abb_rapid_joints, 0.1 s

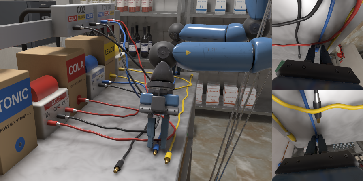R joints 14 -12 102 -24 -83 74, 357 -379 18, 2 -42 -91, 100 6 -1, 12. L joints 9 -17 107 -25 -87 86, 317 347 18, -3 42 -91, -100 -6 0, 21. Torso joints 753. Base. Camera 209 966 364, 24 -92 -31, -97 -25 0
T_ROB_R: MoveAbsJ [14.2,-11.6,102.1,-24.1,-83.5,73.8], vmax, fine, tool0;
T_ROB_R: g_MoveTo 12.4;
T_ROB_L: MoveAbsJ [8.7,-17.2,106.6,-25.1,-87.4,85.5], vmax, fine, tool0;
T_ROB_L: g_MoveTo 20.9;
Set_torso [753.2];
Set_base [0.0,0.0,0.0];

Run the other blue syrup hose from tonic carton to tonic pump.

T_ROB_R: g_MoveTo 0.0;
T_ROB_L: MoveAbsJ [8.7,-17.2,106.5,-25.1,-87.3,85.6], vmax, fine, tool0;
T_ROB_L: g_MoveTo 1.2;
Set_base [-0.1,0.0,0.0];
